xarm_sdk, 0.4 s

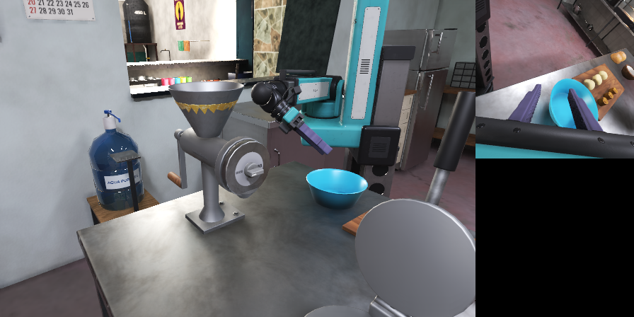R 101 532 125, -76 18 -62, -7 93 36, 59. Camera 242 1463 445, 14 -92 -36, -99 -14 -1
arm.set_servo_cartesian([100.7, 531.5, 124.7, 150.1, -44.4, -154.1])
arm.set_gripper_position(389)

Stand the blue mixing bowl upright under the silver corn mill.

arm.set_servo_cartesian([102.4, 530.9, 119.4, 149.4, -44.8, -153.4])
